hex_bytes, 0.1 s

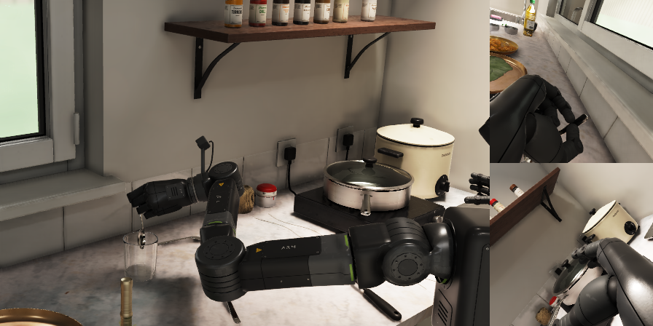R 572 516 1564, -92 -3 38, 38 -18 91, 96, tips 15 -12 123, 21 106 124, 4 106 125, -13 107 122, -28 104 102. L -221 572 1507, -69 53 49, 66 20 72, 0, tips 18 -36 107, 19 -53 108, 6 -44 66, -10 -42 59, -21 -41 53. Camera 740, 2 29 96, 100 -6 0

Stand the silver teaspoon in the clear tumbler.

80080080080080080000080080080080080080080080080080080080080080080078E810836800800800FFF800800800800800800800800800800800800800800800
